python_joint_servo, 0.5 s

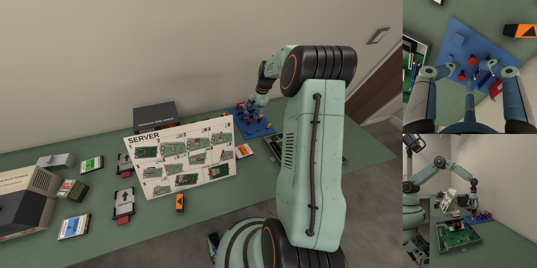R joints 24 42 77 3 56 -26, 537 -247 110, 0 0 -100, 100 0 0, 41, tips 0 -28 147, 25 14 147, -25 14 147. Torso joints 300. Base. Camera 42 190 695, 59 -17 -79, -27 -96 0
arm.servo_j([0.424, 0.724, 1.349, 0.048, 0.974, -0.452])
arm.gripper.move(0.041)
arm.move_thumb(0.000, -0.028, 0.147)
arm.move_index(0.025, 0.014, 0.147)
arm.move_middle(-0.025, 0.014, 0.147)
torso.move(0.300)
base.move(0.000, 0.000, 0.000)

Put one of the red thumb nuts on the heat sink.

arm.servo_j([0.422, 0.781, 1.332, 0.050, 0.927, -0.453])
